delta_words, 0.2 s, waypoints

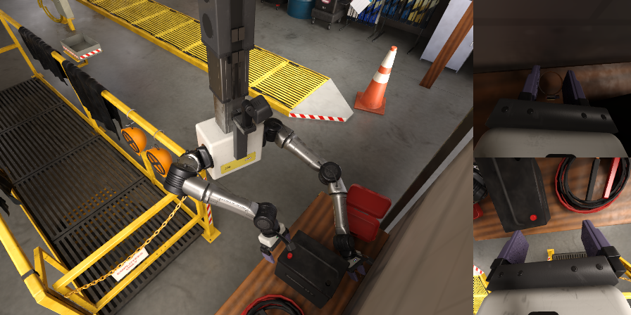R 150 1030 437, 32 91 -28, -66 0 -75, 94. L 553 1353 448, 41 68 -60, -83 0 -56, 41. Base. Camera 1363, 0 76 65, 100 1 0

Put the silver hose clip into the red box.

R right 0 L left 17 up 28 away 24 tipaway 2 ccw 1 tipleft 2 close 6 B500500500
